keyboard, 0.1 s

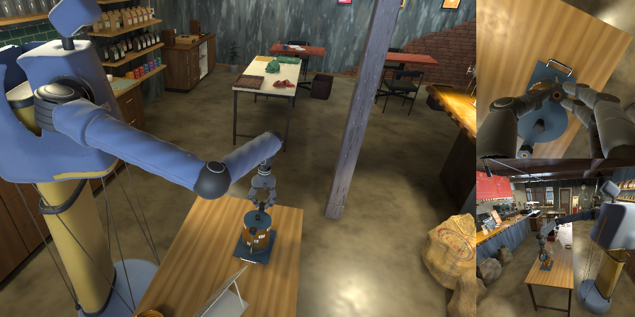R 142 955 1113, 1 100 0, 100 -1 9, 20, tips 0 -21 175, 15 22 177, -15 20 177. Base. Camera 1146, 2 53 85, 100 -3 0

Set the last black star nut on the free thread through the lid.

> d1 x14 thumb 0 -7 3 index 0 6 2 middle 0 4 1
